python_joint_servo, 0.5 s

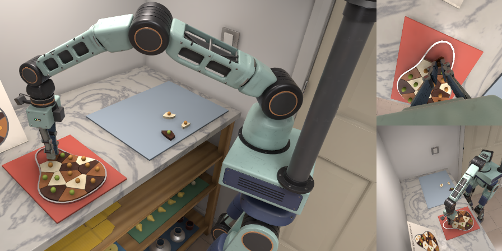R joints -29 61 -17 64 18 57 -11, 631 222 41, 1 0 -100, 37 -93 0, 12. Torso joints 425. Base. Camera -31 780 719, 29 -77 -56, -90 -42 10
arm.servo_j([-0.507, 1.072, -0.295, 1.112, 0.306, 0.992, -0.188])
arm.gripper.move(0.012)
torso.move(0.425)
base.move(0.000, 0.000, 0.000)

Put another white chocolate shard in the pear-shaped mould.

arm.servo_j([-0.506, 1.068, -0.296, 1.112, 0.305, 0.996, -0.188])
arm.gripper.move(0.027)
